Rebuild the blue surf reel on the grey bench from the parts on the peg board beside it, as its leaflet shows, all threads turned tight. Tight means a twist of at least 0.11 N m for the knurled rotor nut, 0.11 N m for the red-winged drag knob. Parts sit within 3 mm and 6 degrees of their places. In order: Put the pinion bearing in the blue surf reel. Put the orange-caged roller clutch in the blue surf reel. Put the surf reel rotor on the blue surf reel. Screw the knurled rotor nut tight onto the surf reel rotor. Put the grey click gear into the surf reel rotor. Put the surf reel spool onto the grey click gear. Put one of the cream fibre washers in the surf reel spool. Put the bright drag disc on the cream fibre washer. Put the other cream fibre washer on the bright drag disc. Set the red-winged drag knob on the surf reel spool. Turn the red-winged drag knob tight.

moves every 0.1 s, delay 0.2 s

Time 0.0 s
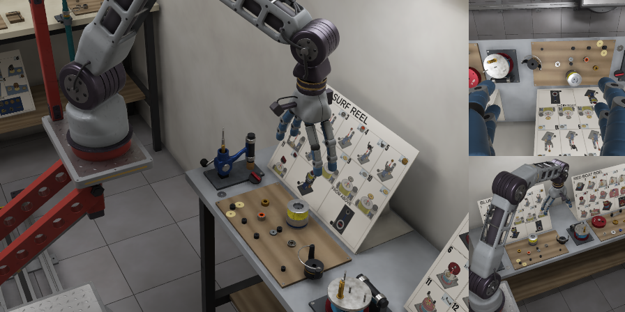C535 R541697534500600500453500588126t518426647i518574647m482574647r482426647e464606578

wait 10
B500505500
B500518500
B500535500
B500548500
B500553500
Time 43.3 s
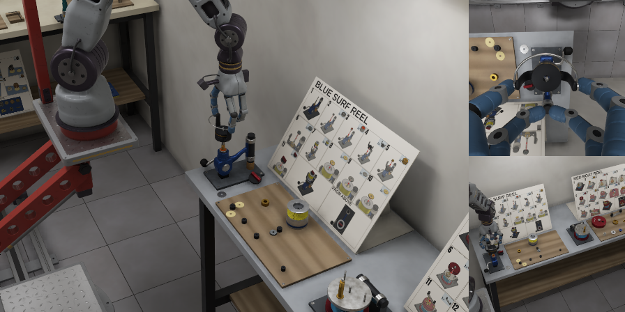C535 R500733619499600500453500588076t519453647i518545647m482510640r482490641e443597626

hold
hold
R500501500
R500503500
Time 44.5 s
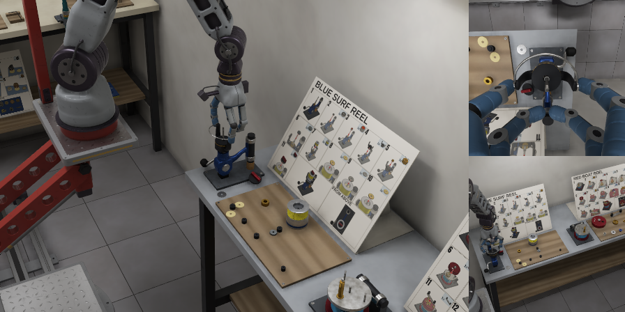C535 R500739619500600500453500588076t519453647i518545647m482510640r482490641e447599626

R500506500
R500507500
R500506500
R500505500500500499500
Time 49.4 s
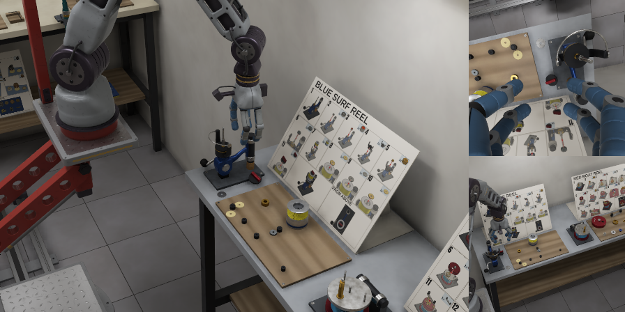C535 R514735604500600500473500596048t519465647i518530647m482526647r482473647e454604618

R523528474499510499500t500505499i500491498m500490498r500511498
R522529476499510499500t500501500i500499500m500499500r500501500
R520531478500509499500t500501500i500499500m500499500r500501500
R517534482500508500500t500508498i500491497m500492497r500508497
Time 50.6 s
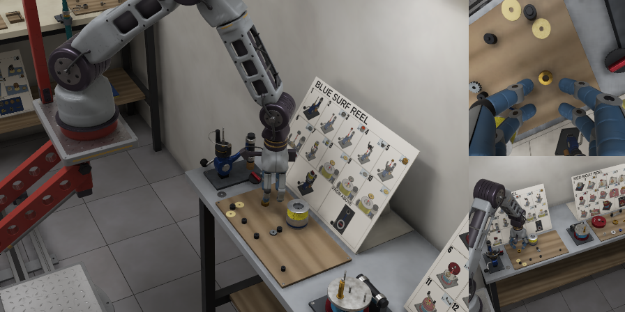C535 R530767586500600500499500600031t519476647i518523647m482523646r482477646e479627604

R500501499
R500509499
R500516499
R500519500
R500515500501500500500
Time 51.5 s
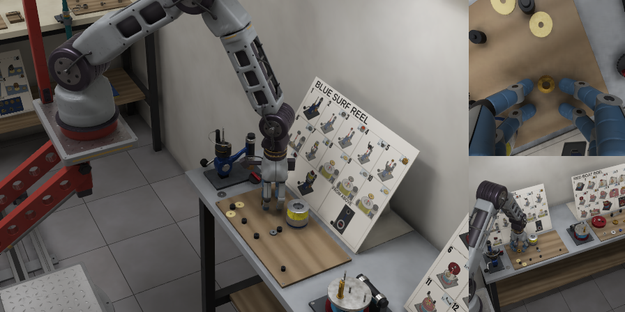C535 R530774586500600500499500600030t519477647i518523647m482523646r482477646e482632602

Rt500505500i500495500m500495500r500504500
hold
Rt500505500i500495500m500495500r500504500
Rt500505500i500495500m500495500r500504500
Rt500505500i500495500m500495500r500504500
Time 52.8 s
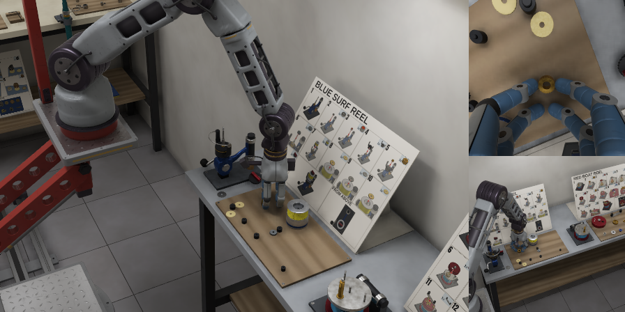C535 R530774586500600500499500600020t519482647i518519647m482507647r482490646e482632602

Rr500504501
Rt500504498i500495498m500495498r500504498
Rt500510496i500486495m500487494r500512494
Rt500516494i500478490m500479488r500519489
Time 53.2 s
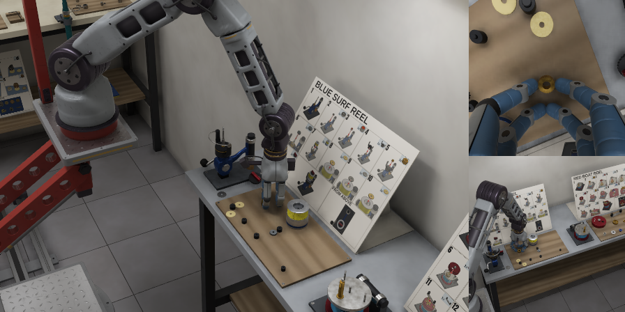C535 R530774586500600500499500600020t519482647i518518647m482506647r482492647e482632602

Rt500516493i500476489m500477487r500521488
hold
Ri500477490
hold
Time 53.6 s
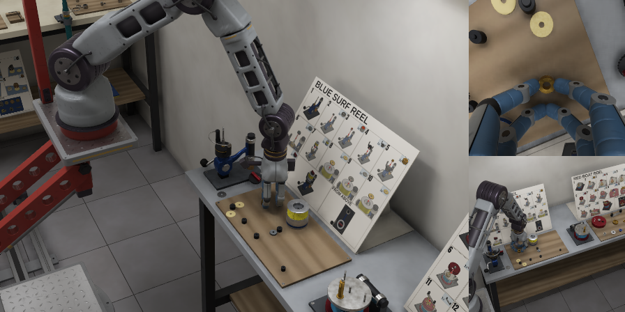C535 R530774586500600500499500600016t519484646i518516646m482504646r482494646e482632602

hold
R499488501
R497473503
R492457509
R486452515
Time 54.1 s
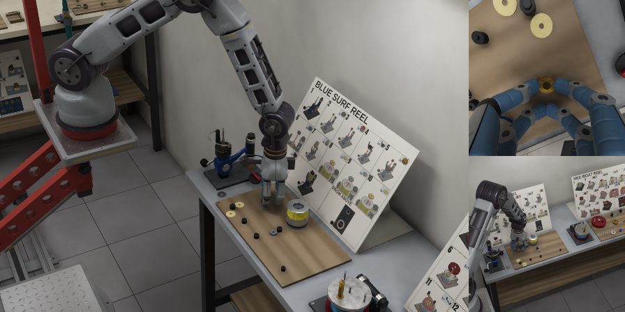C535 R530771586500600500499500600016t519484646i518516646m482504646r482494646e482631603

R478451523500501500500
R473455529500502501500
R470458532500502501500
R470460533
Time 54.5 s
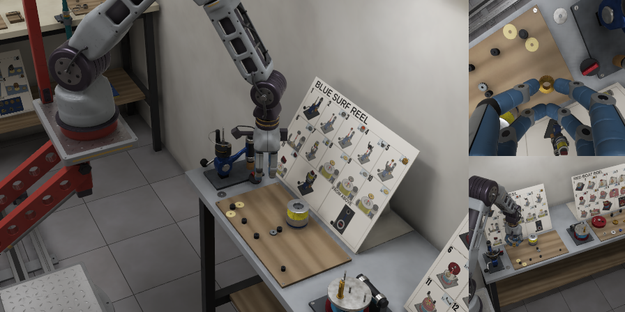C535 R521750595500600500500500600016t519484646i518516646m482504646r482494646e466613611

R469460533500501500500
R469461533500502500500
R469465531501502501500
R472473529
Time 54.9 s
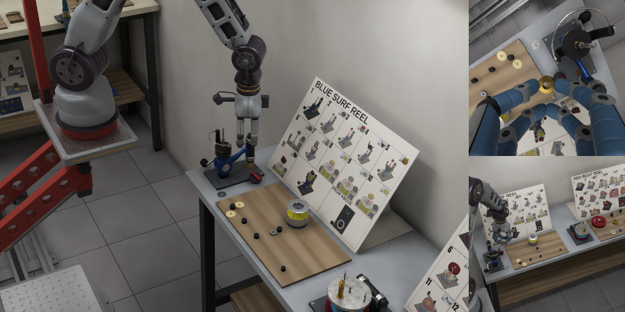C535 R509734608501600499502501600016t519484646i518516646m482504646r482494646e448600621

R481491520501501501500
R491508511
R498512503
R499505501
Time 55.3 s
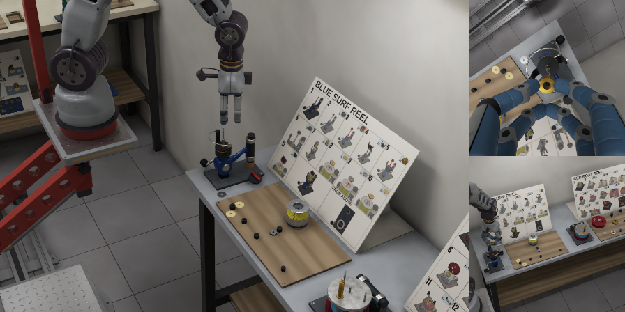C535 R501729617500600500504500600016t519484646i518516646m482504646r482494646e439596626

hold
hold
R500509499
R500518499
R500525500
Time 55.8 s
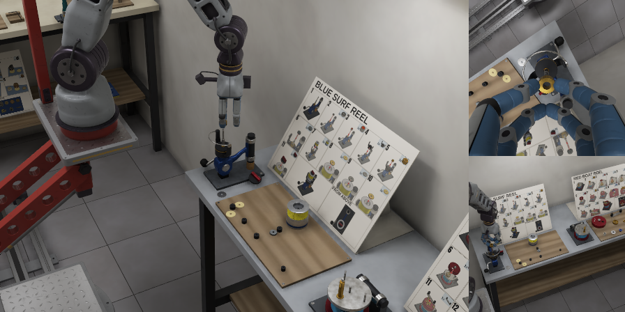C535 R501731617500600500504500600016t519484646i518516646m482504646r482494646e441597625

R500525500
R500524500
R500520500
R500512500
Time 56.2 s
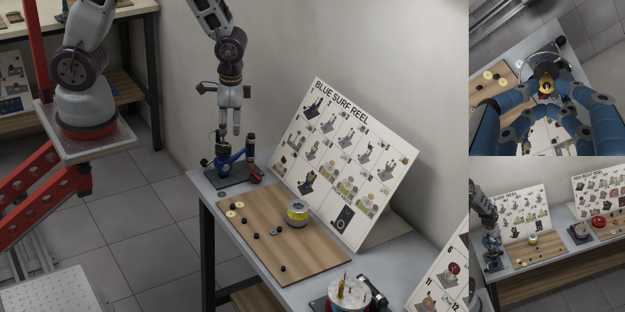C535 R501740617500600500504500600016t519484646i518516646m482504646r482494646e449601624

hold
hold
hold
hold
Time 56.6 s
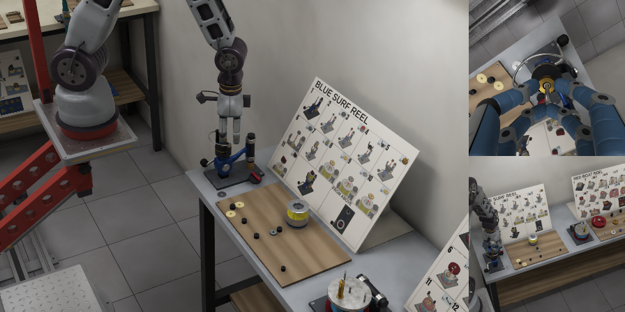C535 R501745617500600500504500600016t519484646i518516646m482504646r482494646e452602624

R500501500
R500503500
R500505500
R500506500
R500506500499500500500
R500506500
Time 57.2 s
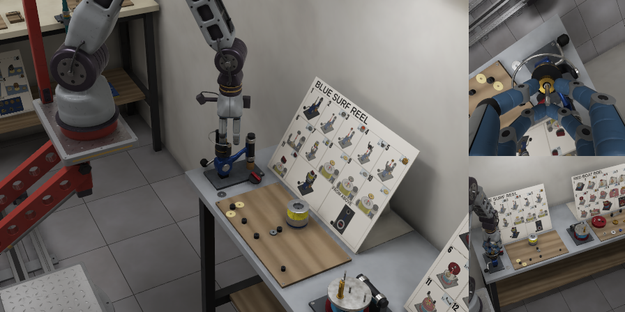C535 R501746617500600500504500600016t519484646i518516646m482504646r482494646e453602624

R500504500
hold
R500500500
hold
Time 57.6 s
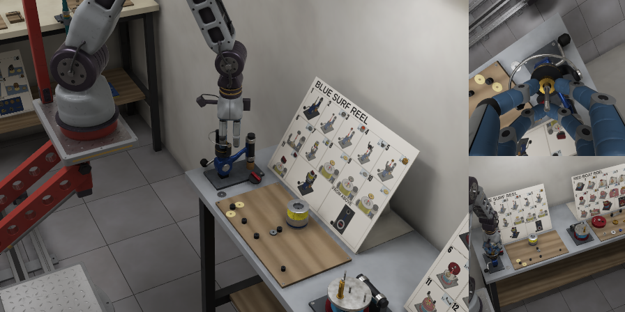C535 R501747617500600500504500600016t519485646i518517646m482504646r482494646e455603624

hold
hold
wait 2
R499501498500512500500
R499501496500526499500
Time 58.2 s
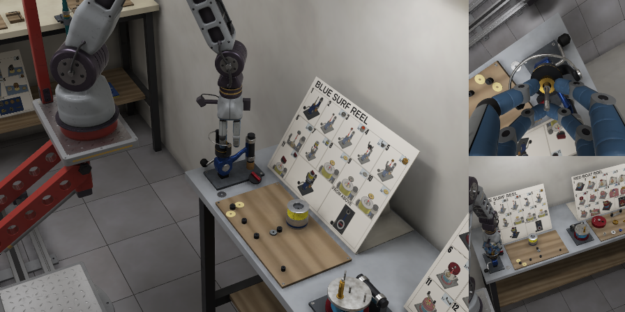C535 R501747617500600500504500600016t519485646i518517646m482504646r482494646e454603624

R497501494500541499500
R496501493500552500500
R494501493500559500500
R493501494500561500500
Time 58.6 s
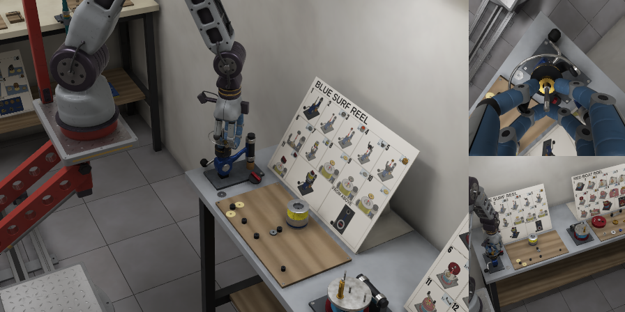C535 R500747615500600500552500586016t519484646i518516646m482504646r482494646e454603622

R492501495500561500500
R491501497500561500500
R491501499500561500500
R491501501500561500500
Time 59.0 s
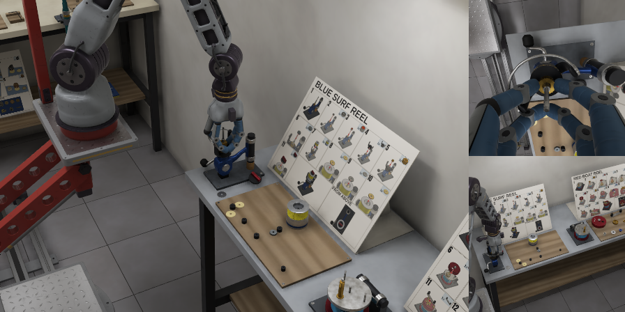C535 R497747613500600500598500519016t519484646i518516646m482504646r482494646e452602621

R492501503500560501500
R492500505500560500500
R494501507500561500500
R495501508500561500500
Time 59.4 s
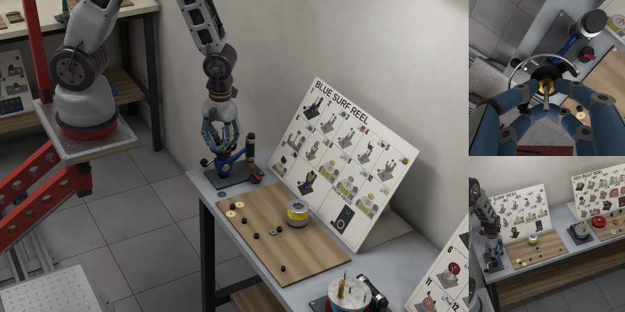C535 R493747614500600500580500440016t518484646i518516646m482504646r482494646e451601622

R497501509500560501500
R498500509500560501500
R501501509500561501500
R503501509500561500500
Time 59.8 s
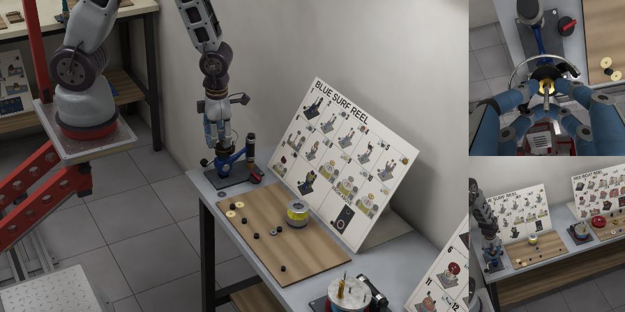C535 R492747617500600500509500400016t518484646i518516646m482504646r482494646e450601623

R505501509499560500500
R506501508499560500500
R508501506500560500500
R508501504500558500500
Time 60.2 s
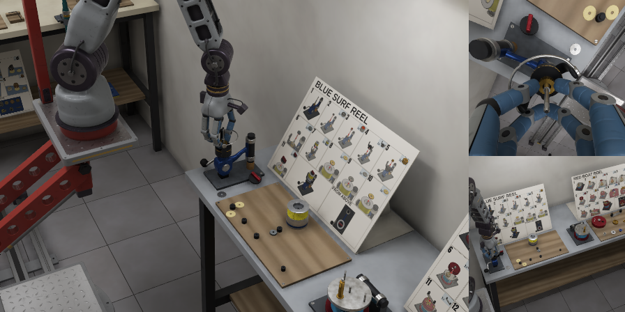C535 R493747620500600500432500427016t518484646i518516646m482504646r482494646e451601625

R507501503500547500500
R506501502500533500500
R503501500501517500500
hold
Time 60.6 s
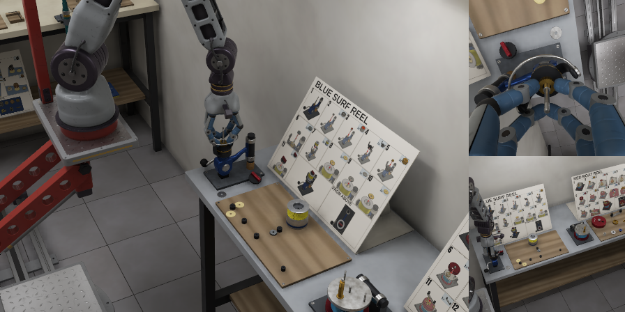C535 R496747622500600500401500483016t518484646i518516646m482504646r482494646e452602626

R501500500500501500500
hold
hold
hold
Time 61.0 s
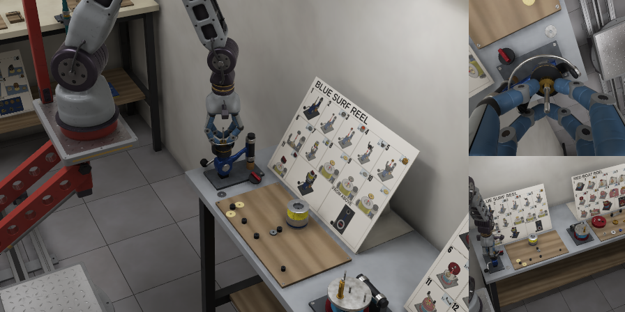C535 R496747622500600500401500489016t519484646i518516646m482504646r482494646e452602626

R500500499t500508498i500488496m500489495r500511495
Rt500499500i500499500m500499500r500501500
R500499499i500501500m500501500r500499500
R500499499500499500500
Rt500500499i500500499m500500499r500500499
R499500500500499500500t500499500i500501500m500501500r500499500
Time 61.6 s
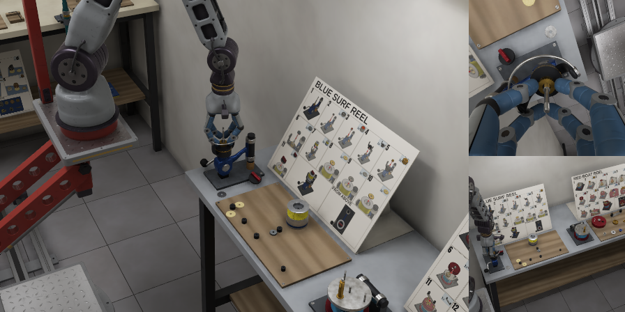C535 R496747621500600500401500489020t518482646i518518647m482506647r482492646e452601626

Rt500495500i500505500m500504500r500495500
R500500500500499500500t500493500i500505500m500508500r500491500
R500500500t500494500i500503500m500511500r500490500
R500500500500497500500t500498500m500511500
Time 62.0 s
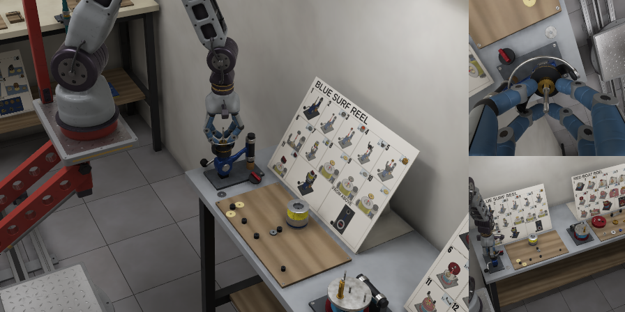C535 R496747621500600500401500487025t518479646i518521646m482508646r482489646e451601626

R498500500500488500500t500498501i500498500
R497500499501475500500
R495500497501460500500r500499500
R494500496500449500500
